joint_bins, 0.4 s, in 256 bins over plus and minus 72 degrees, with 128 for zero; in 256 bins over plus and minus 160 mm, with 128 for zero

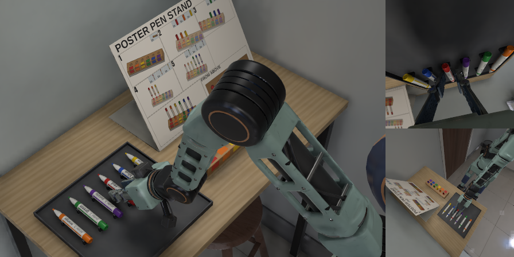R joints -27 35 -20 130 -1 -28 -164, 582 62 32, 71 1 -70, 0 100 1, 28. Torso joints 296. Camera -75 555 1067, 46 -52 -72, -75 -67 0

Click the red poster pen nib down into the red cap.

128 128 128 128 128 128 128 1 128
